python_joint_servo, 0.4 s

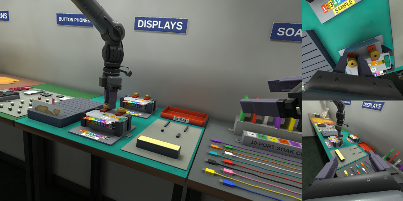R joints -66 48 -25 143 9 6 154, 173 -90 250, 69 68 -26, 72 -58 38, 94. L joints 82 59 -120 94 -53 -7 -93, 421 393 81, 0 0 -100, -61 -79 0, 33. Torso joints 592. Base. Camera -270 28 316, 93 26 -25, 29 -95 10
right.servo_j([-1.156, 0.842, -0.428, 2.500, 0.159, 0.113, 2.686])
right.gripper.move(0.094)
left.servo_j([1.424, 1.024, -2.098, 1.648, -0.926, -0.125, -1.626])
left.gripper.move(0.033)
torso.move(0.592)
base.move(0.000, 0.000, 0.000)

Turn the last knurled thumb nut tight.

right.servo_j([-1.157, 0.845, -0.425, 2.501, 0.160, 0.114, 2.688])
left.servo_j([1.421, 1.096, -2.107, 1.715, -0.913, -0.159, -1.646])
